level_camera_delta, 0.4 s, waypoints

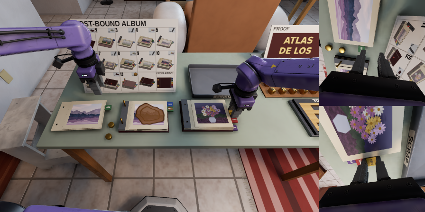R 299 513 354, 11 99 0, 0 0 100, 23. L -236 443 419, 0 100 0, -1 0 100, 33. Base. Head 4 53. Camera 545, 0 80 60, 100 0 0

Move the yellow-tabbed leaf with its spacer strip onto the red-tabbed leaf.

R500500500500500500512 L514502489500472500497 B500500500 E500500
